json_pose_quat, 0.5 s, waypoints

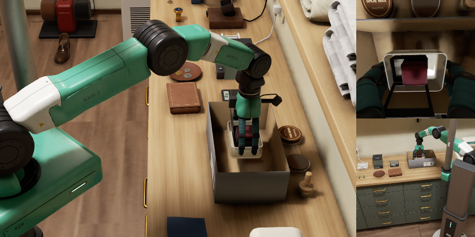R 226 635 95, 0 0 -100, 71 -70 0, 116, tips 18 -66 147, 18 65 147, -18 65 147, -18 -66 147. Camera 884 -355 1082, -53 58 -62, 73 68 1
{"arm": {"position": [0.226, 0.635, 0.095], "rotation": [0.000, -0.923, -0.384, 0.000], "gripper": 0.116, "thumb": [0.018, -0.066, 0.147], "index": [0.018, 0.065, 0.147], "middle": [-0.018, 0.065, 0.147], "ring": [-0.018, -0.066, 0.147]}}

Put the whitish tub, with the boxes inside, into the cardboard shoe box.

{"arm": {"position": [0.226, 0.635, 0.047], "rotation": [0.001, -0.923, -0.385, -0.001], "gripper": 0.101, "thumb": [0.018, -0.058, 0.149], "index": [0.018, 0.051, 0.150], "middle": [-0.018, 0.051, 0.150], "ring": [-0.018, -0.052, 0.150]}}
